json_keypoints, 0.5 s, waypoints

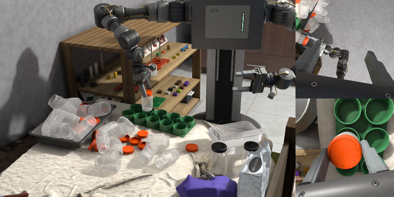R 334 -383 134, 1 24 -97, 99 -12 -2, 55. L 468 54 268, 26 -97 0, 28 8 96, 76. Base. Camera 1983 2 923, -88 -20 -44, -20 98 -5
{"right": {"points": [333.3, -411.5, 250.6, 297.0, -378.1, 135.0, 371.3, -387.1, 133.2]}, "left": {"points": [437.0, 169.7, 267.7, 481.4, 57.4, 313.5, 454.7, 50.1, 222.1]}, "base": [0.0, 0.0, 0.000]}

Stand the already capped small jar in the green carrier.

{"right": {"points": [332.8, -411.4, 214.6, 289.5, -377.2, 98.9, 378.7, -388.0, 97.3]}, "left": {"points": [436.1, 170.2, 267.4, 480.5, 58.0, 313.5, 453.8, 50.6, 222.0]}, "base": [-0.3, 0.0, -0.001]}
